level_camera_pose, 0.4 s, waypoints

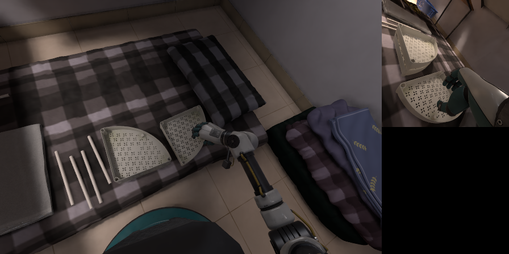R 164 726 259, -14 98 15, -88 -19 44, 40, tips 15 19 124, 21 75 125, 4 74 125, -13 75 122, -28 77 109. Base. Head -20 38. Camera 1012, 15 91 40, 99 -17 0
R541681315486598515412481544040t500500500i500500500m500500500r500500500l500500500 B500500500 E500500

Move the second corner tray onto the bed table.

R541697302474595517420469551040m501500500
